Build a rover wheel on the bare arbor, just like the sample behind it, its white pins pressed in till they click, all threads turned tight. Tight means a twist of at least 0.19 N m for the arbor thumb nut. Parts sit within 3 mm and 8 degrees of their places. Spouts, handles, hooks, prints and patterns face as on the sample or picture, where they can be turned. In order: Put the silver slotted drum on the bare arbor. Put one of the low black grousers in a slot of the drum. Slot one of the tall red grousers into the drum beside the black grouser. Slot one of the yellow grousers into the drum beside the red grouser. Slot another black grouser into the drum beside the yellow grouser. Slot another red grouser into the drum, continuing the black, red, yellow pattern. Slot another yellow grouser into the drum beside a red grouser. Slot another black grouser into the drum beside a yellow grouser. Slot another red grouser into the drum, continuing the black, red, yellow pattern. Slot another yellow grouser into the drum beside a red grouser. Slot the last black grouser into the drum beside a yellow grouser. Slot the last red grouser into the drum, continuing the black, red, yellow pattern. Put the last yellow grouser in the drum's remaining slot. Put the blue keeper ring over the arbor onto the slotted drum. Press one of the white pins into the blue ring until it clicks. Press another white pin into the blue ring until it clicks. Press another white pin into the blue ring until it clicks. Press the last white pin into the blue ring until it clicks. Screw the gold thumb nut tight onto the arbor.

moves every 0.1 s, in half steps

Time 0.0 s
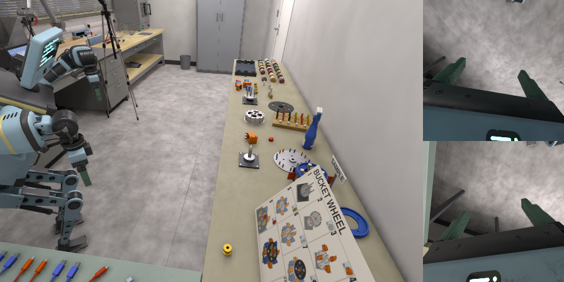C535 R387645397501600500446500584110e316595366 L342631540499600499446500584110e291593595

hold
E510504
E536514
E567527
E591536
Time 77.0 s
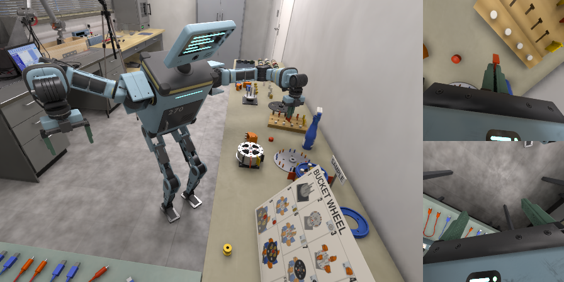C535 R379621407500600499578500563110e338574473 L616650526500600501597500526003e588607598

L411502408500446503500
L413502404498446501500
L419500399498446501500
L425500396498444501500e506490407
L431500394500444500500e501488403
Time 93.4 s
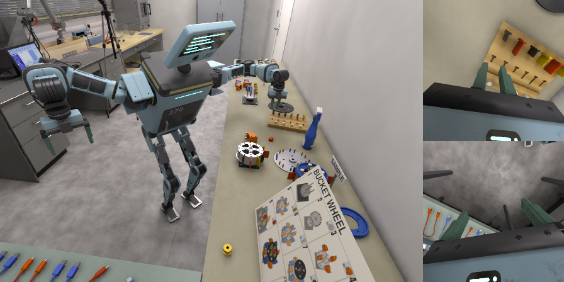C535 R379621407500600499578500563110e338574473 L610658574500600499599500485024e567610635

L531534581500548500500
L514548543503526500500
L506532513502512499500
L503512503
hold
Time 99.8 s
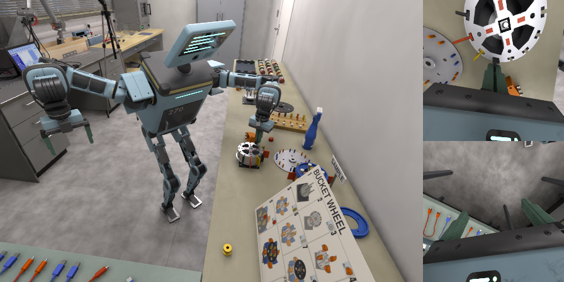C535 R379621406500600499578500563110e338574473 L564660477500600500421500561003e587608551

L500510500
L500510500
L500510500
L500512500
L500512500
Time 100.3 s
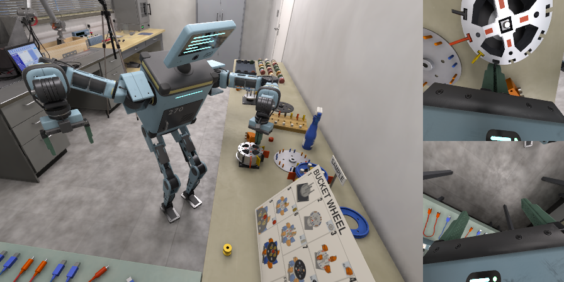C535 R379621407500600499578500563110e338574473 L564663477500600500421500561003e587610551

L500512500
L500510500
L500506500
L500504500
hold
hold
L500500500
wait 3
L500500500500500500510
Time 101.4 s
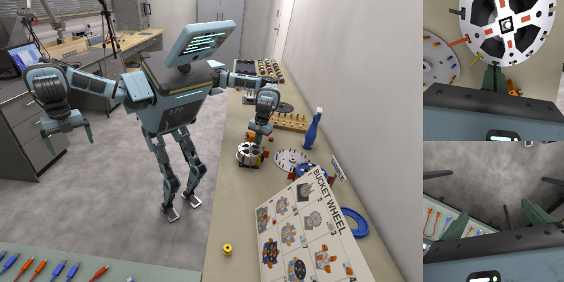C535 R379621407500600499578500563110e338574473 L564664477500600500421500561003e587610551

hold
hold
hold
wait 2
L504478505500504500500
L511456517500514500500
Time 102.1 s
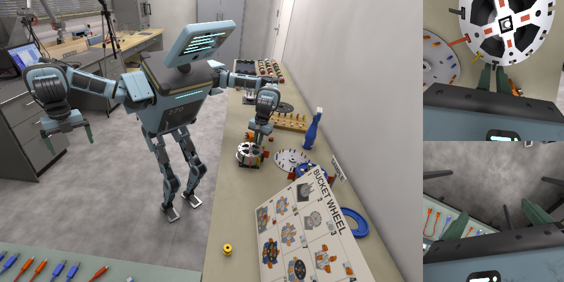C535 R379621406500600499578500563110e338574473 L565663478500600500422499562013e588610551

L532460554500542500500
L551478593500572500511
L563492611500586500500
L566498614502590499500e508498626
L562502610503588500500e498498621
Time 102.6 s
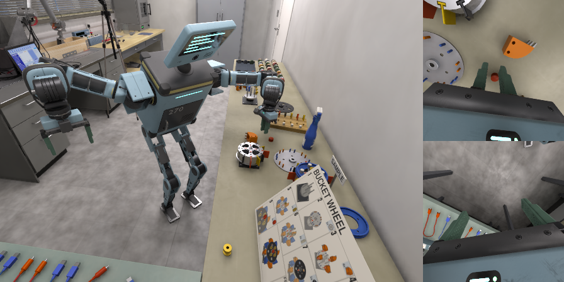C535 R379621407500600499578500563110e338574473 L578657501500600500474500596024e591608577

L558500605503584500500e490500607
L558500602502582499500
L559500599500582500500
L557502601502580499500
L556500599502580499500
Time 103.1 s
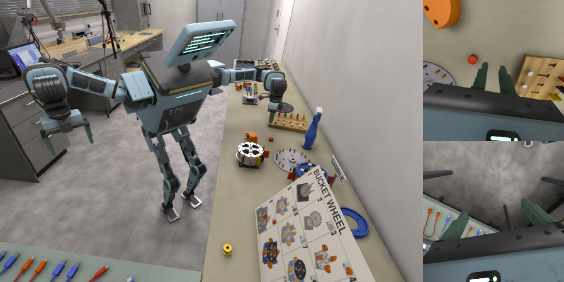C535 R379621407500600499578500563110e338574473 L594657529499600500548501588024e586609606

L556500599502580499500
L556500596502578499500
L555500595502578499500
L555500595501578502500
L555500595501576502500
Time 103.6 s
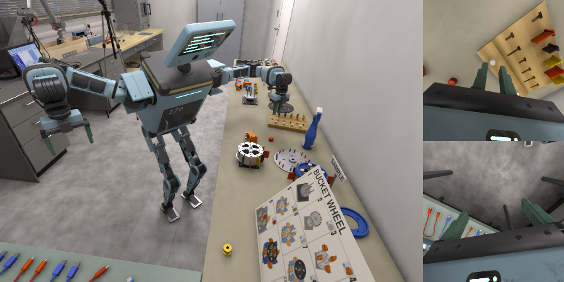C535 R379621407500600499578500563110e338574473 L609657556499600500594501533024e576609625

L555504595502576499500e469502544
L555510595500578497500e469504538
L549520587502570499500e476504530
L532536557502546499500
L516542526500524500500
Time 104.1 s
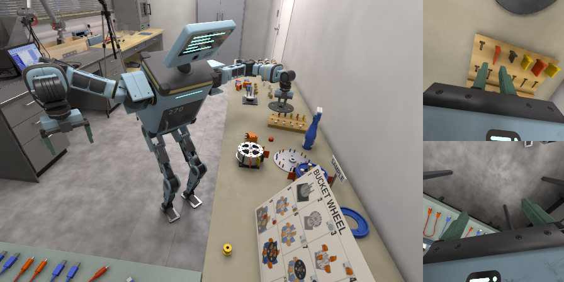C535 R379621407500600499578500563110e338574473 L622661578499600500596501472024e568609633

L506526508
L501508502
hold
hold
L500512500
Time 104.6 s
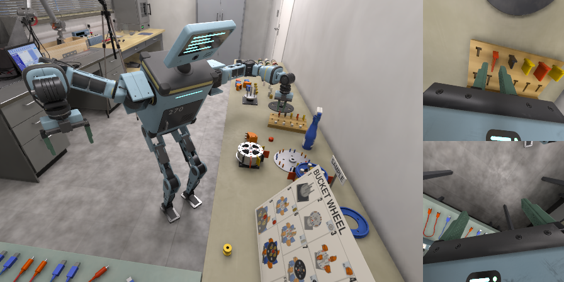C535 R379621407500600499578500563110e338574473 L623665579499600500595501468024e568609634

L502526499
L500530500
L500526500
L500516500
hold
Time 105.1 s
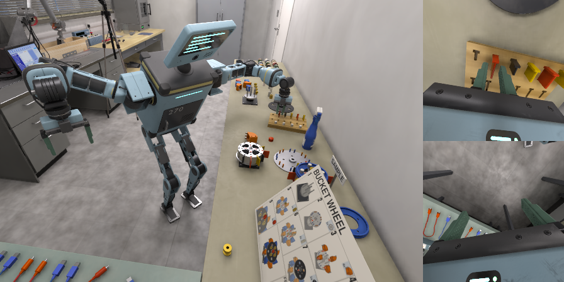C535 R379621407500600499578500563110e338574473 L623671579499600500595501468024e568609633

hold
hold
L500500500500500500476
hold
hold
hold
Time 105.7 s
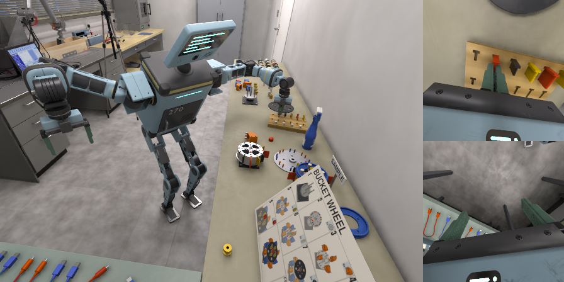C535 R379621407500600499578500563110e338574473 L623671579499600500595501468003e568609633

hold
hold
L500470500
L496436495502504499500
L484410477502520499500
L467402454500540500500
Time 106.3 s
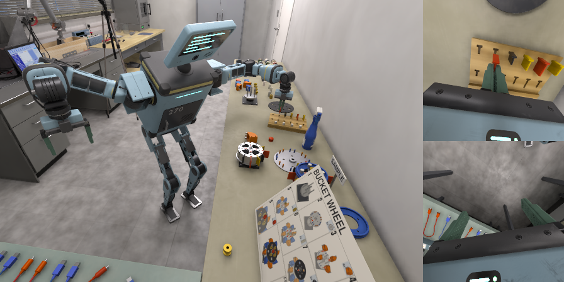C535 R379621407500600499578500563110e338574473 L622659577500600500593500462003e569608633

L448432424500566500500
L430472397500588500500
L423496385500598500500
L422502383500598500500
L421500386500598500500
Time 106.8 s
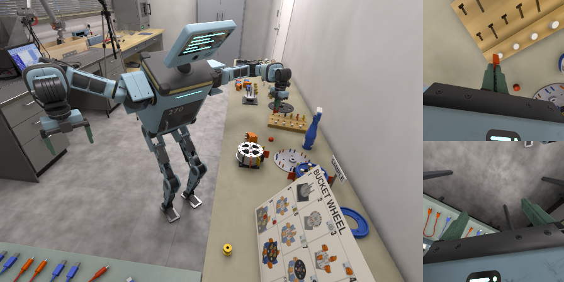C535 R379621406500600499578500563110e338574473 L603650551500600500538500407003e577608622

Re500500500 L420500384501598502500e548496416
L423500385501598502500e546492405
L423500385500598500500e541492396
L420502384498598501500e535498388
L420500384498598501500e527496382
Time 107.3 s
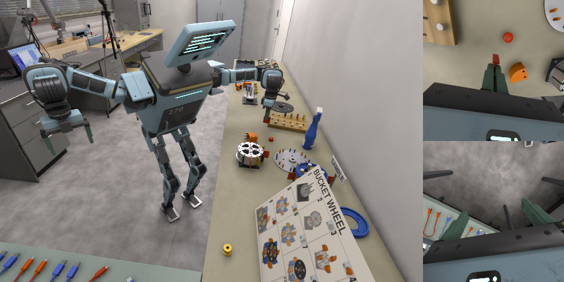C535 R379621406500600499578500563110e338574473 L582650519500600500448500415003e589607595

L420500384500600500500e518498371
L423500385500600500500e506496366
L423500388500598500500e494498367
L426500392498592501500e485498378
L441510416498572501500
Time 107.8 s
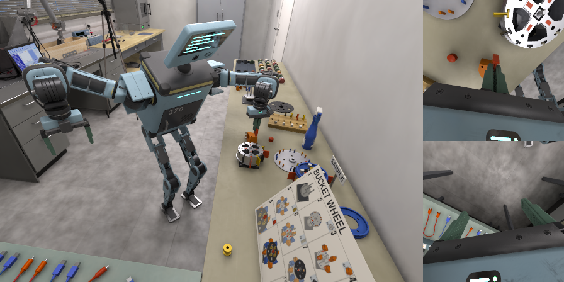C535 R379621406500600499578500563110e338574473 L561651489499600501400499490003e589606559

L460514442497550500500
L481512471499526498500
hold
hold
hold
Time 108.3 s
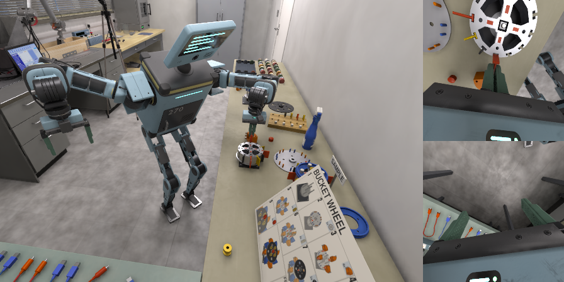C535 R379621407500600499578500563110e338574473 L555653481500600500401500514003e587607550

hold
L500502500
L498504501
L498506501
L500510500
L500512500
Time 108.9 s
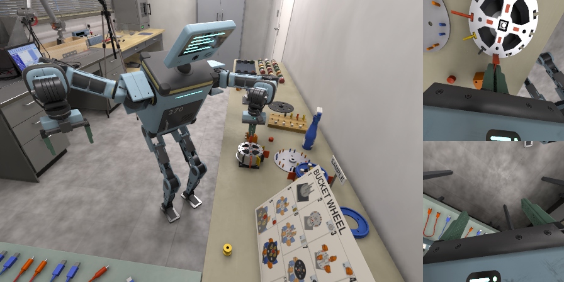C535 R379621407500600499578500563110e338574473 L555654481500600500401500514003e587608550

L500512500
L500510500
L500510500
L500510500
L500512500
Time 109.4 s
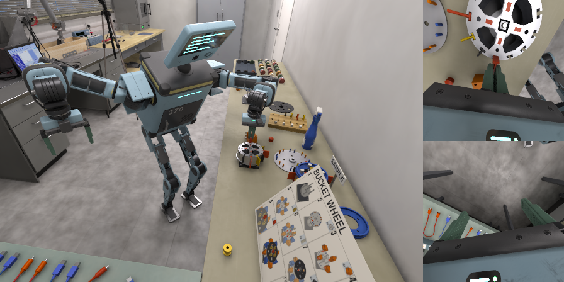C535 R379621407500600499578500563110e338574473 L555657481500600500401500514003e587610550

L500512500
L500510500
L500510500
L500510500
L500510500
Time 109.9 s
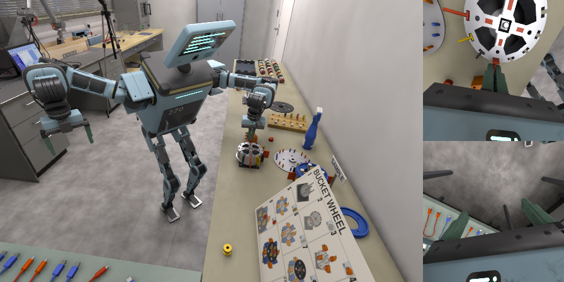C535 R379621407500600499578500563110e338574473 L555660481500600500401500514003e587611551

L500510500
L500512500
L500512500
L500510500
L500510500
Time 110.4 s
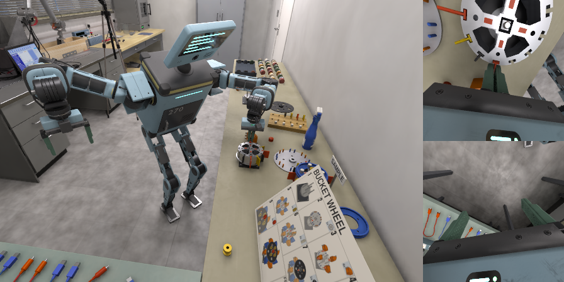C535 R379621406500600499578500563110e338574473 L555663481500600500401500514003e587613551

L500510500
L500510500
L500506500
L500504500
hold
hold
L500500500
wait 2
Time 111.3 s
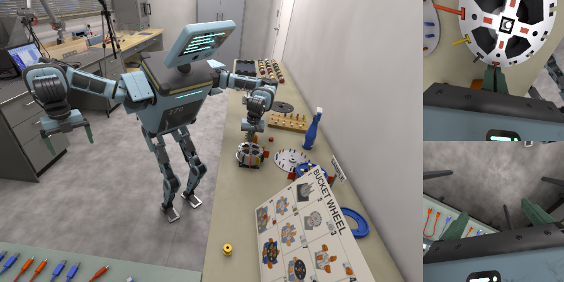C535 R379621406500600499578500563110e338574473 L555665481500600500401500514003e587614551

hold
L500500500500500500510
hold
hold
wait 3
L503478503500496500500
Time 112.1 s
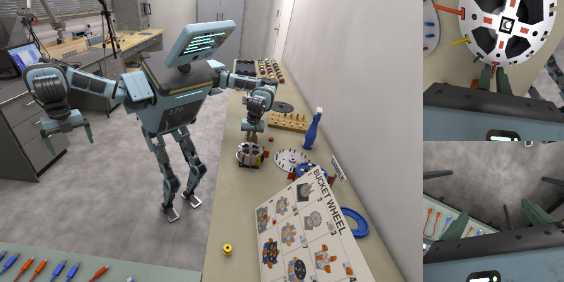C535 R379621407500600499578500563110e338574473 L555665481500600500401500514013e587614551

L512458511500488500500
L540460542498462501500
L568476573498434501511
L585490590501420502500e518492610
L586498592501416502500e509490612
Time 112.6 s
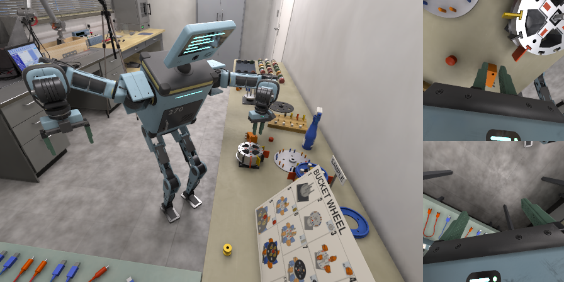C535 R379621407500600499578500563110e338574473 L568657495499600500405499470024e591610568

L586500592500414500500
L588500594500414500500
L588500594500416500500
L586500592500416500500
L588500594501414502500
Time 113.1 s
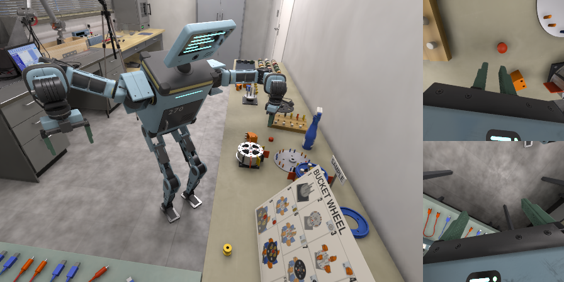C535 R379621407500600499578500563110e338574473 L592657520499600499456499410024e589610597

L588500594501414502500
L586500592502416499500
L586500592502416499500
L586500592500416500500
L589500592500416500500
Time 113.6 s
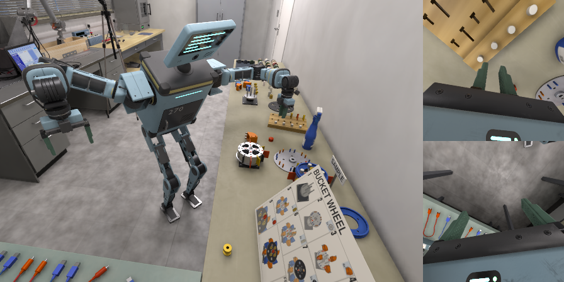C535 R379621407500600499578500563110e338574473 L616657545499600499535500406024e582610614

L589500592500414500500
L586502592500414500500
L584510589502418499500
L576520580502426499500
L550534552500452500500
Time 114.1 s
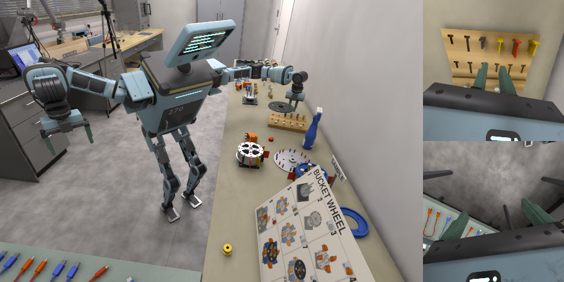C535 R379621407500600499578500563110e338574473 L639659570500600499591500458024e580610619

L523542525500478500500
L508530506502492499500
hold
hold
hold
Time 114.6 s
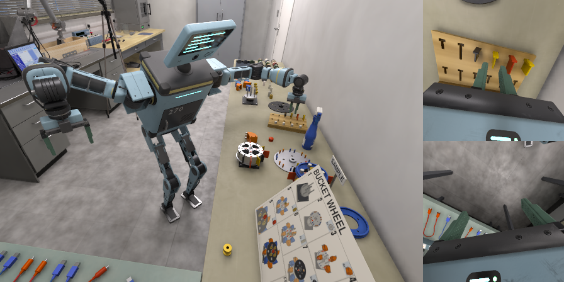C535 R379621406500600499578500563110e338574473 L642665573500600500595500468024e580610618

L502514499
L502526499
L499530498
L500526500
L500514500
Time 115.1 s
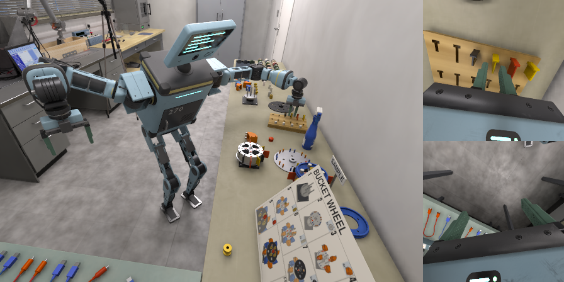C535 R379621407500600499578500563110e338574473 L642671573500600500595500468024e580611618

hold
L500500500
hold
L500500500500500500476
hold
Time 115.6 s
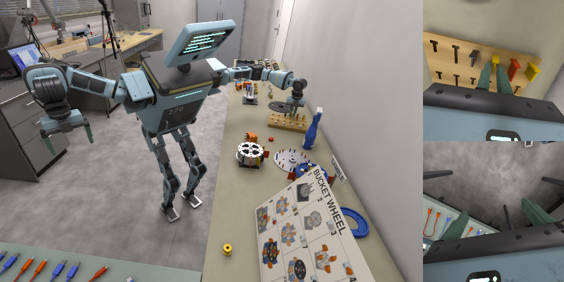C535 R379621407500600499578500563110e338574473 L642671573500600500595500468007e580611618

hold
hold
hold
hold
L500472500
L497438497500504500500
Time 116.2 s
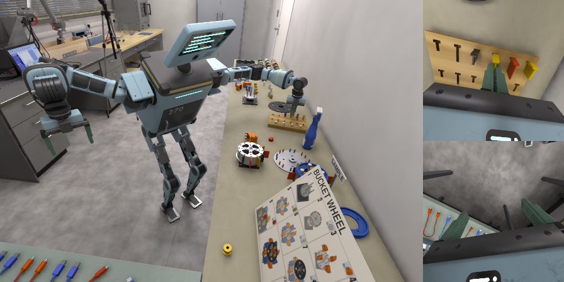C535 R379621407500600499578500563110e338574473 L642667573500600500595500468003e580611618

L479410481500514500500
L457402460500530500500
L432432434500548500500
L413470414500564500500
L403494404501572502500
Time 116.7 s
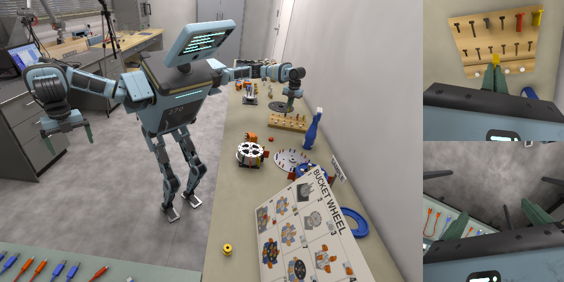C535 R379621407500600499578500563110e338574473 L626650557501600500573499432003e580609618

L398502402501572502500
L398502402498572501500
L397502401498574501500e525502451
L400502401501572502500e527502441
L400500401500572500500e528504427
